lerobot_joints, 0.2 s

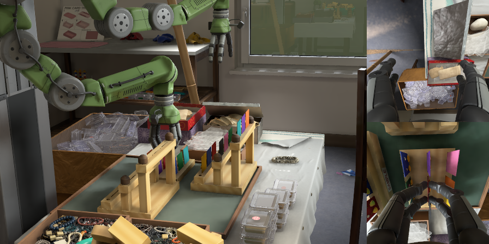R joints -50 3 26 72 136 125 4, 359 132 81, 0 0 -100, -100 -3 0, 0, tips 18 -6 147, 18 8 147, -18 7 147, -18 -7 147. L joints 57 31 49 31 122 145 155, 383 668 294, 0 0 -100, 0 -100 0, 126, tips 18 74 147, 18 -74 147, -18 -74 147, -18 74 147. Torso joints 742. Base. Camera 980 -1340 621, -34 90 -27, 94 35 -3
{"right_j1.pos": -49.7, "right_j2.pos": 3.1, "right_j3.pos": 26.3, "right_j4.pos": 71.5, "right_j5.pos": 135.8, "right_j6.pos": 125.5, "right_j7.pos": 3.8, "right_grip.pos": 0, "right_thumb_x.pos": 18.2, "right_thumb_y.pos": -6.3, "right_thumb_z.pos": 147.4, "right_index_x.pos": 18.4, "right_index_y.pos": 7.9, "right_index_z.pos": 147.1, "right_middle_x.pos": -18.4, "right_middle_y.pos": 7.2, "right_middle_z.pos": 147.3, "right_ring_x.pos": -18.4, "right_ring_y.pos": -7.1, "right_ring_z.pos": 146.9, "left_j1.pos": 57.2, "left_j2.pos": 31.3, "left_j3.pos": 48.6, "left_j4.pos": 31.2, "left_j5.pos": 122.5, "left_j6.pos": 144.6, "left_j7.pos": 155.3, "left_grip.pos": 100, "left_thumb_x.pos": 18.4, "left_thumb_y.pos": 74.0, "left_thumb_z.pos": 146.6, "left_index_x.pos": 18.4, "left_index_y.pos": -74.1, "left_index_z.pos": 146.5, "left_middle_x.pos": -18.4, "left_middle_y.pos": -74.1, "left_middle_z.pos": 146.5, "left_ring_x.pos": -18.4, "left_ring_y.pos": 74.1, "left_ring_z.pos": 146.5, "t1.pos": 742.1, "forward.pos": 0.0, "left.pos": 0.0, "turn_left.pos": 0.0}

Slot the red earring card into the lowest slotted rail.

{"right_j1.pos": -49.7, "right_j2.pos": 1.4, "right_j3.pos": 31.5, "right_j4.pos": 72.7, "right_j5.pos": 130.6, "right_j6.pos": 133.4, "right_j7.pos": -1.5, "right_grip.pos": 0, "right_thumb_x.pos": 18.2, "right_thumb_y.pos": 6.4, "right_thumb_z.pos": 140.7, "right_index_x.pos": 18.4, "right_index_y.pos": -8.1, "right_index_z.pos": 138.4, "right_middle_x.pos": -18.4, "right_middle_y.pos": -8.5, "right_middle_z.pos": 138.6, "right_ring_x.pos": -18.4, "right_ring_y.pos": 7.9, "right_ring_z.pos": 138.4, "left_j1.pos": 57.2, "left_j2.pos": 31.3, "left_j3.pos": 48.6, "left_j4.pos": 31.2, "left_j5.pos": 122.5, "left_j6.pos": 144.6, "left_j7.pos": 155.3, "left_grip.pos": 100, "left_thumb_x.pos": 18.4, "left_thumb_y.pos": 74.0, "left_thumb_z.pos": 146.6, "left_index_x.pos": 18.4, "left_index_y.pos": -74.1, "left_index_z.pos": 146.5, "left_middle_x.pos": -18.4, "left_middle_y.pos": -74.1, "left_middle_z.pos": 146.5, "left_ring_x.pos": -18.4, "left_ring_y.pos": 74.1, "left_ring_z.pos": 146.5, "t1.pos": 742.1, "forward.pos": 0.0, "left.pos": 0.0, "turn_left.pos": 0.0}
